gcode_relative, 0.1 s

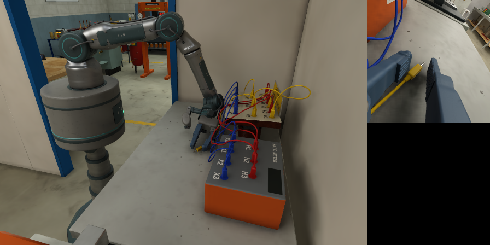R 526 -247 23, -38 -84 -40, -93 35 14, 32. Base. Camera 503 -1032 532, -2 89 -46, 100 1 -2

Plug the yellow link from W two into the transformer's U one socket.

G91 G1 X0.3 Y0.8 Z0.2
